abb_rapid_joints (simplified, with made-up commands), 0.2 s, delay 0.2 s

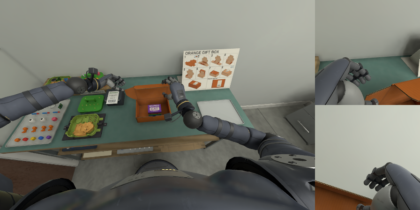R joints 22 46 -58 133 -40 -54 96, 496 -83 263, 72 40 -57, 64 -7 76, 42, tips 15 18 125, 21 75 125, 4 76 125, -12 76 121, -28 78 109. L joints 76 60 -94 103 75 -20 65, 579 150 220, 0 -72 -70, -100 0 0, 40, tips 15 -19 124, 21 -74 125, 4 -75 125, -12 -76 122, -27 -78 109. Torso joints 770. Base. Head -6 56. Camera 121 -7 670, 56 -6 -83, -10 -99 0
T_ROB_R: MoveAbsJ [22.4,45.8,-58.4,133.0,-40.0,-54.3,95.7], v10, fine, tool0;
T_ROB_R: g_MoveTo 41.7;
T_ROB_R: Set_thumb [14.7,18.4,124.5];
T_ROB_R: Set_index [21.0,74.7,125.3];
T_ROB_R: Set_middle [3.6,75.5,125.4];
T_ROB_R: Set_ring [-12.4,75.9,121.4];
T_ROB_R: Set_little [-27.7,77.8,109.3];
T_ROB_L: MoveAbsJ [75.5,59.5,-93.5,103.2,74.6,-20.1,64.7], v10, fine, tool0;
T_ROB_L: g_MoveTo 40.3;
T_ROB_L: Set_thumb [14.7,-19.1,124.4];
T_ROB_L: Set_index [20.6,-73.9,125.2];
T_ROB_L: Set_middle [4.0,-74.8,125.1];
T_ROB_L: Set_ring [-12.4,-75.7,121.8];
T_ROB_L: Set_little [-27.1,-78.0,109.1];
Set_torso [770.3];
Set_base [0.0,0.0,0.0];
Set_head [-6.0,55.9];

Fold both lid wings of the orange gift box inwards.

T_ROB_R: MoveAbsJ [27.8,60.1,-53.0,134.6,-11.4,-45.1,99.3], v300, fine, tool0;
T_ROB_R: g_MoveTo 41.6;
T_ROB_R: Set_thumb [14.8,19.1,124.5];
T_ROB_R: Set_index [21.0,74.7,125.9];
T_ROB_R: Set_middle [3.7,75.6,125.4];
T_ROB_R: Set_ring [-12.0,76.0,122.0];
T_ROB_L: g_MoveTo 41.5;
T_ROB_L: Set_thumb [14.6,-18.1,124.3];
T_ROB_L: Set_index [20.6,-74.0,125.1];
T_ROB_L: Set_middle [4.3,-74.9,125.5];
T_ROB_L: Set_ring [-12.4,-75.5,121.8];
Set_base [-0.2,0.0,0.0];
